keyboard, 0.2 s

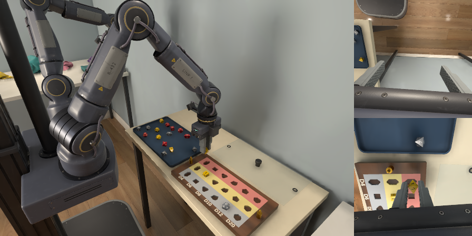R 96 505 654, 0 100 0, 74 0 67, 20. L -313 324 1129, 0 100 0, -53 0 85, 110. Base. Camera 1363, -1 49 87, 100 2 0

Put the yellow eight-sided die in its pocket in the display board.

R> d8 f1 s42 e6 x20
